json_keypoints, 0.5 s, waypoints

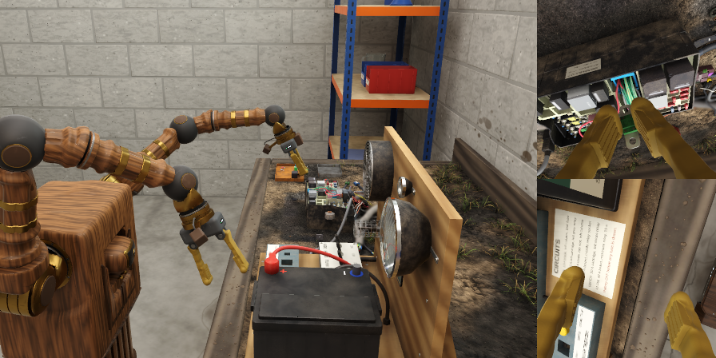R 427 -157 857, 41 -7 -91, -91 7 -41, 71. L 598 506 856, 46 1 -89, 0 100 1, 10. Camera 570 -1024 1386, -5 94 -35, 100 6 0
{"right": {"points": [378.2, -148.3, 966.3, 468.5, -160.3, 875.9, 386.0, -154.0, 838.4]}, "left": {"points": [542.7, 504.8, 961.9, 598.2, 520.6, 855.6, 598.2, 490.4, 855.4]}}

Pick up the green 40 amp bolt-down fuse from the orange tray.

{"right": {"points": [376.2, -148.2, 971.3, 467.9, -160.2, 882.3, 386.0, -154.0, 843.4]}, "left": {"points": [553.0, 496.7, 940.4, 604.8, 512.6, 832.9, 604.6, 492.6, 831.7]}}
